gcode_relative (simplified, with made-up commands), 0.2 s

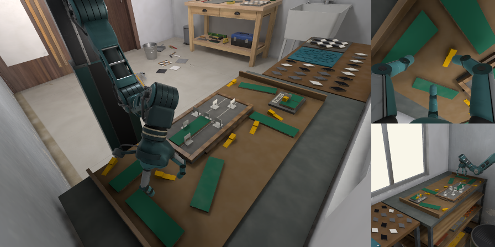R 572 -68 93, -3 1 -100, -46 89 2, 91, tips 0 -54 153, 46 27 153, -47 27 153. Base. Camera 896 -180 563, -64 43 -64, 60 80 -7

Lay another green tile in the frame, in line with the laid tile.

G91 G1 X24.3 Y-33.6 Z-2.7 A-0.3 B-0.7 C-9.8 S90.8
